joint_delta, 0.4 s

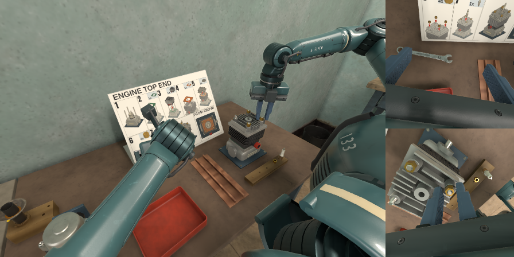R joints 122 34 -109 110 -65 82 110, 399 -113 182, 0 0 -100, -65 -76 0, 20. L joints 113 82 -103 139 -115 64 54, 433 267 183, 69 -13 -71, -18 -98 1, 110. Torso joints 361. Base. Camera 70 389 525, 69 -43 -58, -54 -84 -2

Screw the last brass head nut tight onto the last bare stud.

R505500503497505506500502 B500500500
